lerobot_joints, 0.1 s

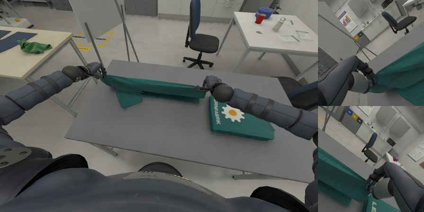R joints 62 48 -84 109 12 -62 81, 603 -187 970, 32 -1 -95, 95 -2 32, 1, tips 16 42 123, 20 59 126, 4 57 125, -12 51 122, -27 53 109. L joints 38 69 -51 91 44 -28 35, 618 437 969, 32 -1 -95, -95 2 -32, 1, tips 16 -42 123, 20 -58 125, 4 -58 126, -13 -52 122, -28 -54 109. Torso joints 783. Base. Head 8 57. Camera 119 10 1480, 53 8 -84, 15 -99 0
{"right_j1.pos": 61.6, "right_j2.pos": 48.2, "right_j3.pos": -83.8, "right_j4.pos": 108.6, "right_j5.pos": 11.9, "right_j6.pos": -62.4, "right_j7.pos": 80.6, "right_grip.pos": 1, "right_thumb_x.pos": 15.7, "right_thumb_y.pos": 42.1, "right_thumb_z.pos": 122.8, "right_index_x.pos": 20.2, "right_index_y.pos": 59.1, "right_index_z.pos": 125.9, "right_middle_x.pos": 3.6, "right_middle_y.pos": 57.1, "right_middle_z.pos": 125.3, "right_ring_x.pos": -12.4, "right_ring_y.pos": 51.4, "right_ring_z.pos": 122.2, "right_little_x.pos": -27.5, "right_little_y.pos": 53.1, "right_little_z.pos": 109.1, "left_j1.pos": 37.8, "left_j2.pos": 68.8, "left_j3.pos": -51.2, "left_j4.pos": 90.6, "left_j5.pos": 43.9, "left_j6.pos": -27.8, "left_j7.pos": 35.4, "left_grip.pos": 1, "left_thumb_x.pos": 15.9, "left_thumb_y.pos": -42.4, "left_thumb_z.pos": 122.7, "left_index_x.pos": 19.6, "left_index_y.pos": -58.5, "left_index_z.pos": 125.1, "left_middle_x.pos": 4.0, "left_middle_y.pos": -58.2, "left_middle_z.pos": 125.7, "left_ring_x.pos": -12.8, "left_ring_y.pos": -52.2, "left_ring_z.pos": 122.0, "left_little_x.pos": -28.0, "left_little_y.pos": -54.3, "left_little_z.pos": 109.4, "t1.pos": 782.8, "forward.pos": 0.0, "left.pos": 0.0, "turn_left.pos": 0.0, "pan.pos": 8.5, "tilt.pos": 57.3}

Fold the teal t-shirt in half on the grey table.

{"right_j1.pos": 58.8, "right_j2.pos": 49.0, "right_j3.pos": -84.0, "right_j4.pos": 110.5, "right_j5.pos": 6.9, "right_j6.pos": -62.7, "right_j7.pos": 83.4, "right_grip.pos": 0, "right_thumb_x.pos": 19.2, "right_thumb_y.pos": 69.2, "right_thumb_z.pos": 108.9, "right_index_x.pos": 19.7, "right_index_y.pos": 39.2, "right_index_z.pos": 117.6, "right_middle_x.pos": 4.1, "right_middle_y.pos": 48.1, "right_middle_z.pos": 121.0, "right_ring_x.pos": -12.4, "right_ring_y.pos": 51.7, "right_ring_z.pos": 122.0, "right_little_x.pos": -27.4, "right_little_y.pos": 53.1, "right_little_z.pos": 109.1, "left_j1.pos": 32.5, "left_j2.pos": 70.0, "left_j3.pos": -48.8, "left_j4.pos": 92.6, "left_j5.pos": 37.4, "left_j6.pos": -24.7, "left_j7.pos": 41.4, "left_grip.pos": 0, "left_thumb_x.pos": 18.7, "left_thumb_y.pos": -68.2, "left_thumb_z.pos": 109.6, "left_index_x.pos": 19.6, "left_index_y.pos": -41.2, "left_index_z.pos": 118.1, "left_middle_x.pos": 4.8, "left_middle_y.pos": -48.8, "left_middle_z.pos": 121.1, "left_ring_x.pos": -12.8, "left_ring_y.pos": -52.0, "left_ring_z.pos": 121.9, "left_little_x.pos": -28.0, "left_little_y.pos": -54.3, "left_little_z.pos": 109.4, "t1.pos": 782.9, "forward.pos": 0.0, "left.pos": 0.0, "turn_left.pos": 0.0, "pan.pos": 8.4, "tilt.pos": 57.3}
